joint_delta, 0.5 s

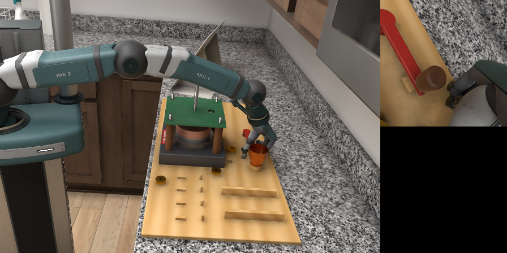R joints -82 72 39 48 -10, 156 722 929, 6 -28 -96, 0 96 -28, 12, tips 23 12 122, 20 39 67, 5 40 64. Torso joints 700. Base. Camera 980 180 1556, -82 31 -49, 31 95 8

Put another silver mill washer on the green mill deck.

R498511486426497497t501503500i500502498m500501500 B500500500
